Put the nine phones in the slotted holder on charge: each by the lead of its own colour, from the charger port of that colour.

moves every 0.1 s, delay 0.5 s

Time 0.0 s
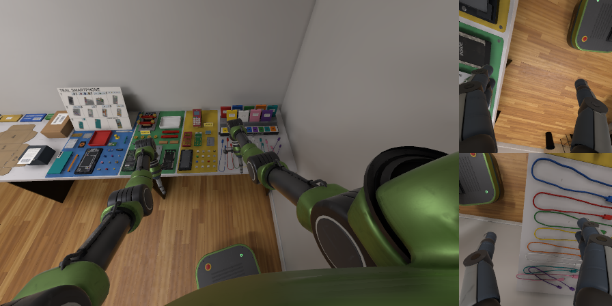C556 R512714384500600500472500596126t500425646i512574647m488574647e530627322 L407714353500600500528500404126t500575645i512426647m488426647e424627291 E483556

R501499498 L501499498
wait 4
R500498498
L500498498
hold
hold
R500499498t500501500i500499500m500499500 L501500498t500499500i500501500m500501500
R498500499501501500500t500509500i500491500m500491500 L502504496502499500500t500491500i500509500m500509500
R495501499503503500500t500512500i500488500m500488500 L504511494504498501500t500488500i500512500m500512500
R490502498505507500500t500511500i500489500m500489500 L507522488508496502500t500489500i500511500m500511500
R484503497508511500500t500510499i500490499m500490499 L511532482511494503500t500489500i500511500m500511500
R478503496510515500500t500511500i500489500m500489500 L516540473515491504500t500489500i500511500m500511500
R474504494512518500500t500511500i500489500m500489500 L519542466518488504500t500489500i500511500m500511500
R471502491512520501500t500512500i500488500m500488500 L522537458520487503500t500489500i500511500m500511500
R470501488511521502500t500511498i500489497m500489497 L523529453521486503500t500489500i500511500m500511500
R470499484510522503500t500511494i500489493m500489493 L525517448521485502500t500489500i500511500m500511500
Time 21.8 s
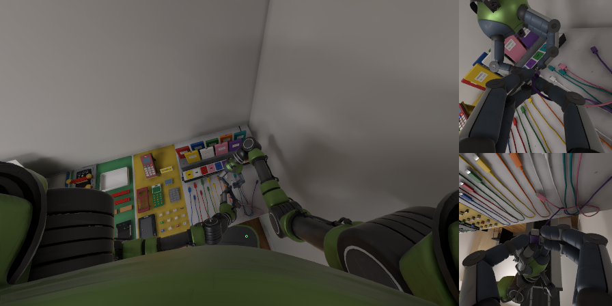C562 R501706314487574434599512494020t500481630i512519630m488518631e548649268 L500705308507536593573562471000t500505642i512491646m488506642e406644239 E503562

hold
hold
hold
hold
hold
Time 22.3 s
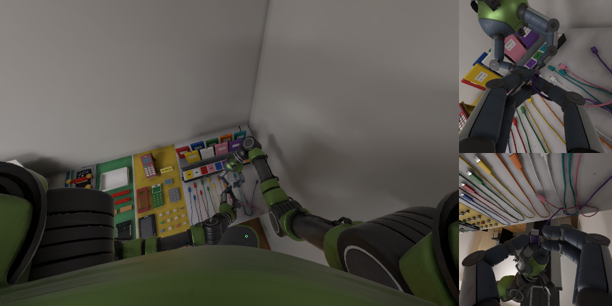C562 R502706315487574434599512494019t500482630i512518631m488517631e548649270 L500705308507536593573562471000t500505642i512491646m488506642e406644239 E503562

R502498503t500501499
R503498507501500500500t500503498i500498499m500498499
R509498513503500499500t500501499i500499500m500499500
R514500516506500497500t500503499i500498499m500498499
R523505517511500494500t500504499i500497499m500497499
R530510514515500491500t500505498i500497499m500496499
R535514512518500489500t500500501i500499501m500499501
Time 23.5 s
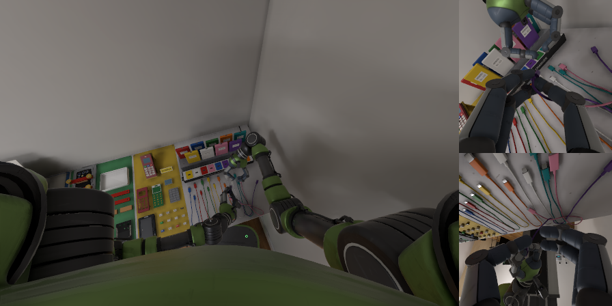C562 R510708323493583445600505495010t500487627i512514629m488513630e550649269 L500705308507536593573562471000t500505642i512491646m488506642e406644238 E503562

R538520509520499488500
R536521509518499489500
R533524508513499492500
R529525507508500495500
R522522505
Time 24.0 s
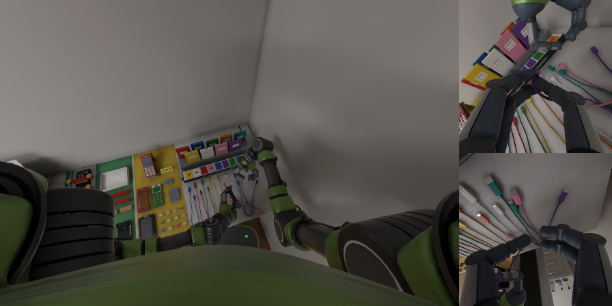C562 R526715328509595469599489495013t500484629i512515630m488514630e552651259 L500705308507536593573562471000t500505642i512491646m488506642e406644239 E503562

R516518503
hold
hold
hold
hold
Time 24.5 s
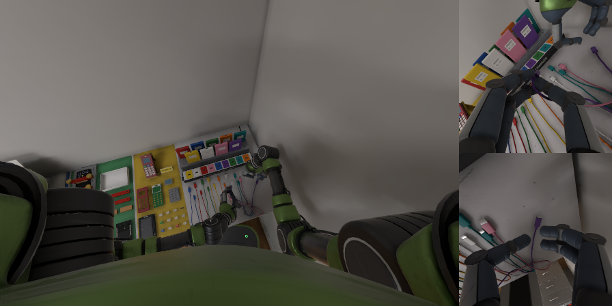C562 R538724331519597485598480493013t500484629i512515630m488514630e554652254 L500705308507536593573562471000t500505642i512491646m488506642e406644239 E503562

R501505500504499501500
R501511501507498502500
R501518501510497503500
R502521501511497504500
R501518500509497503500
R501513500
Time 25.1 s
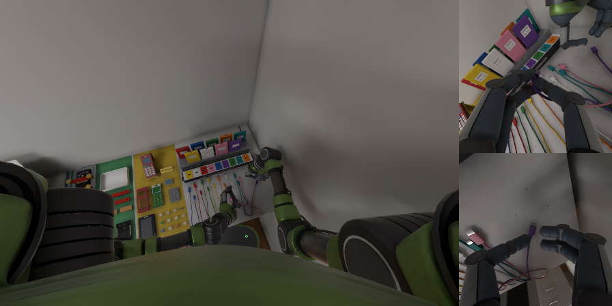C562 R540727332519597486598480493013t500484629i512515630m488514630e554652254 L500705308507536593573562471000t500505642i512491646m488506642e406644239 E503562

hold
R500504499
hold
Rt500504500i500496500m500496500
Rt500504500i500495500m500495500
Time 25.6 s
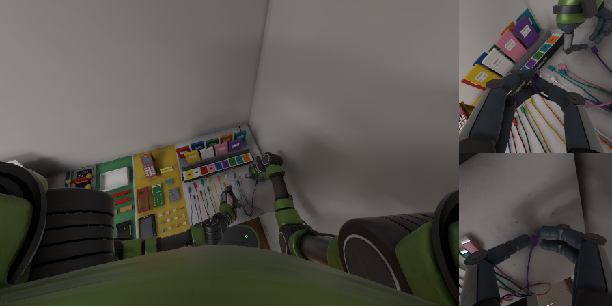C562 R541734333516599498599484494013t500484629i512515630m488514630e555653250 L500705308507536593573562471000t500505642i512491646m488506642e406644239 E503562

Rt500504500
Rt500505500i500495500m500495500
Rt500502500i500495500m500500501
Rt500499500i500495500m500501500
Rt500501500i500500499m500498499
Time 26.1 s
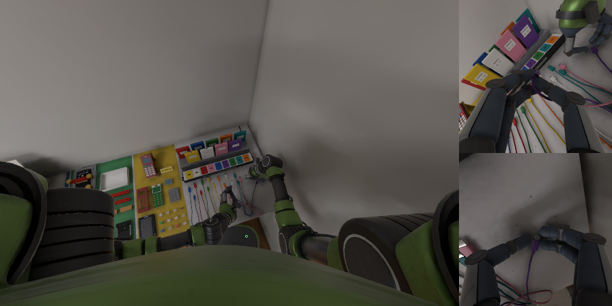C562 R541735333515599499599485495010t500486629i512513630m488513630e555653250 L500705308507536593573562471000t500505642i512491646m488506642e406644239 E503562

Rt500503498i500500499m500496498
Rt500504498i500500499
R501498499
R500496499t500504498m500495498
R501492498i500499499 L500499502498499500500
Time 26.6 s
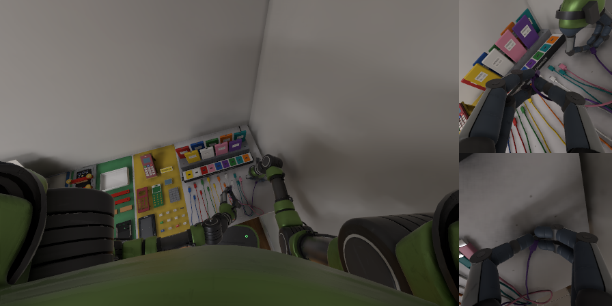C562 R541735333515599499599485495003t500488629i512506630m488511631e555653250 L500705308507536593573562471000t500505642i512491646m488506642e406644239 E503562

R501487497t500504498i500498499m500494497 L499498507495498500500
R500481494 L498496515490495499500
R499477491 L497494522485493499500
R492477486t500504498 L497492527481492499500
R484481483 L496491530479492500500
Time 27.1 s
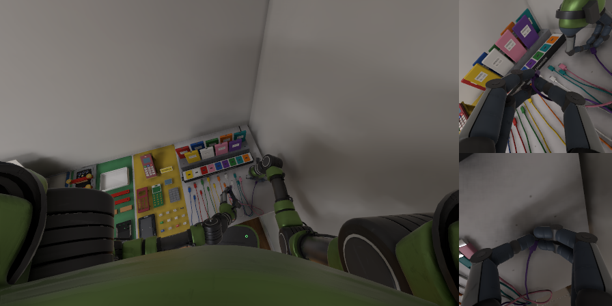C562 R541734333515599499599485495001t500491629i512506629m488510631e555653250 L500705308507536593573562471000t500505642i512491646m488506642e406644238 E503562

R474487481 L497490532478492499500
R468492480 L497490533478492499500
R469496483 L497490534477491499500
R475498487 L497490535477491499500
R485500492 L496491535477491499500
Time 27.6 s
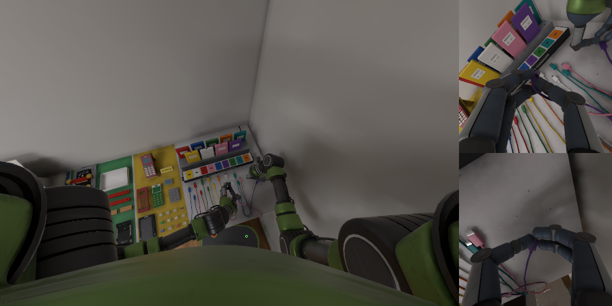C562 R540727330515599500599485495000t500491629i512505629m488510631e555653245 L498704315500551586575557467000t500505642i512491646m488506642e414645231 E503562

L495491535477491500500
L495491535478491500500
L495491535478491500500
L494495535478492499500
L494500535477493499500
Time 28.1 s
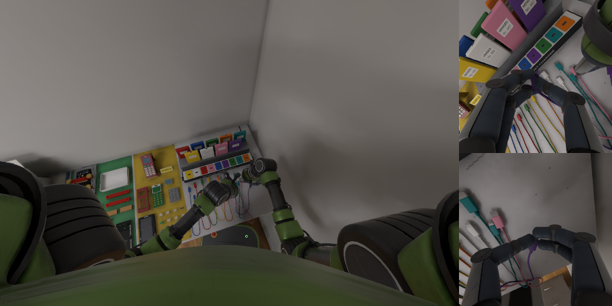C562 R529725324516599500599484495000t500491629i512505629m488510631e556653240 L497701328492574567580545460000t500505642i512491646m488506642e432651235 E503562

L493510534478494498500
L492520531480496497500
L492528525485498497500
L494530517490499497500
L496526510
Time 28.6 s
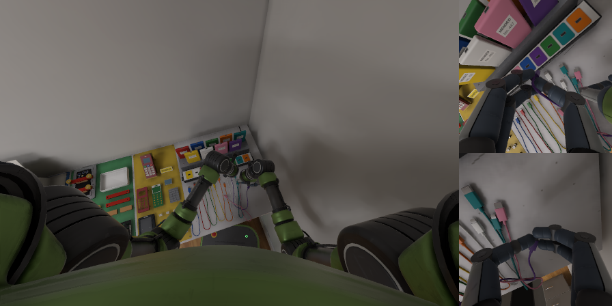C562 R528725324515599500599485495000t500491629i512505629m488510631e556653240 L495699341486590541585532458000t500505642i512491646m488506642e446653253 E503562

L498519504
hold
hold
R500499499 L500502500500500500500
Rm500493496
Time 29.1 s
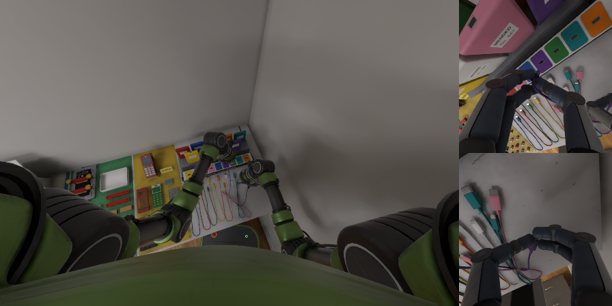C562 R528725323515599499599485495000t500491629i512505629m488510631e556653239 L493708351488597519588520456000t500505642i512491646m488506642e452651268 E503562

L500500499
hold
hold
hold
hold
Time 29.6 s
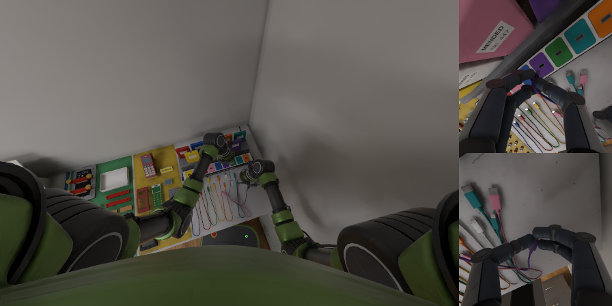C562 R528725323515599499599485495000t500491629i512505629m488510631e556653240 L492712352488598518588519456000t500505642i512491646m488506642e452650269 E503562

R499499498
L499499499
hold
hold
L500499498
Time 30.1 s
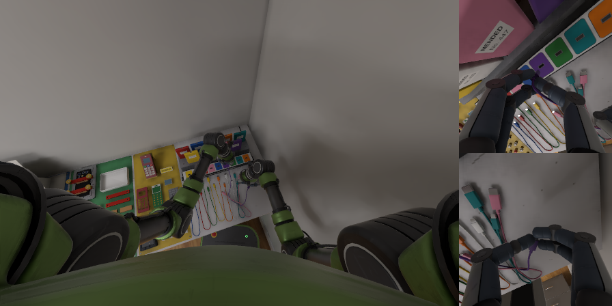C562 R528725323515599499599485495000t500491629i512505629m488510631e556653240 L492712352488598518588518456000t500505642i512491646m488506642e452650269 E503562

hold
hold
L503504501
L506510503500501500500
L506514503
L504515501
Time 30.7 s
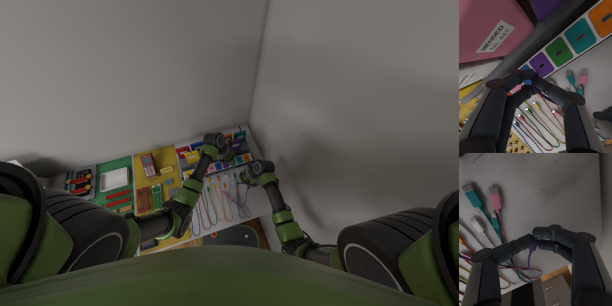C562 R528725323515599499599485495000t500491629i512505629m488510631e556653239 L492712351488598518588518456000t500505642i512491646m488506642e452650269 E503562

L502512500
L501510499
L500507499
L500507499
L500506499
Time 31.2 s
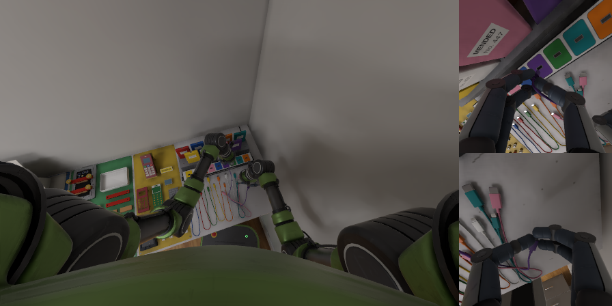C562 R528725323515599499599485495000t500491629i512505629m488510631e556653239 L494715352488598518587519455000t500505642i512491646m488506642e453650270 E503562

Rt500503499m500492495 L500507499
L499510499
L499514498
Rt500505497i500499500m500496499 L498516498
Rm500500502 L498517498499500500500
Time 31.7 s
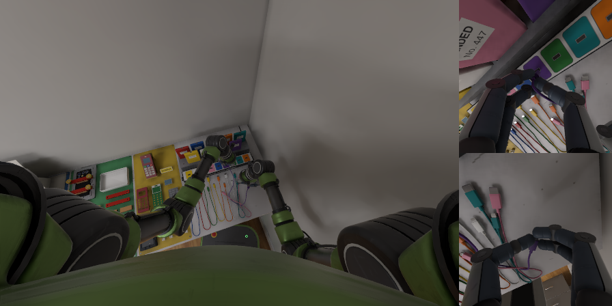C562 R528725323515599500599485495000t500491629i512505629m488510631e556653239 L494719352488598518587518455000t500505642i512491646m488506642e453650271 E503562

Rt500501499i500500501 L497516499t500473482i500531483m500516489
R499500501 L498514499
Rt500501500
Ri500499500m500499500
Rt500502499m500499499
